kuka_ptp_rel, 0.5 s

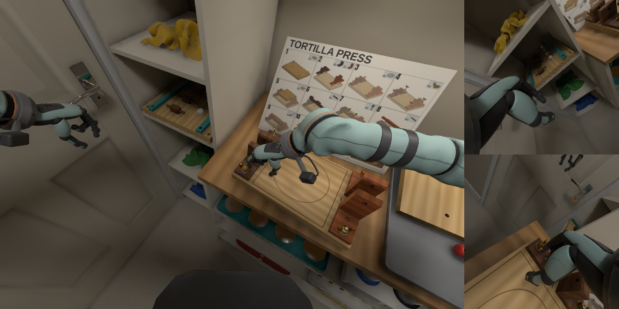R joints 65 59 -59 123 90 -65 26, 420 -75 65, 0 0 -100, 38 92 0, 30, tips 13 12 104, 11 72 106, 5 37 62. L joints 76 111 -68 128 106 -51 34, 431 336 178, 0 0 -100, -93 36 0, 12, tips 12 -22 104, 13 -57 106, 6 -36 62. Torso joints 230. Base. Camera 147 1 496, 60 1 -80, 1 -100 0

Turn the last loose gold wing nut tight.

R: PTP_REL {A1 2.90, A2 -6.30, A3 -1.73, A4 -3.72, A5 -1.81, A6 -1.71, A7 3.07}
R: GRIP(26.3)
R: SET_index({index_x 0.8, index_y -2.2, index_z -0.7})
L: PTP_REL {A1 0.00, A2 -0.25, A3 0.00, A4 -0.21, A5 -0.03, A6 -0.13, A7 0.06}
L: GRIP(12.2)
